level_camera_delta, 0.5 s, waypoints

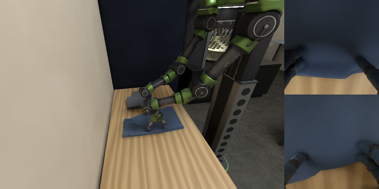R 59 741 916, -1 100 0, -99 -1 -11, 90, tips 0 -54 145, 12 53 147, -12 53 147. L 81 741 720, -1 100 0, 99 1 10, 90, tips 0 54 146, 12 -53 147, -12 -53 146. Base. Camera 761, -2 51 86, 100 4 0

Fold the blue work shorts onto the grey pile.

R500503500500500500501t500500500i500501500m500501500 L500503500500500500501t500500500m500500501 B500500500
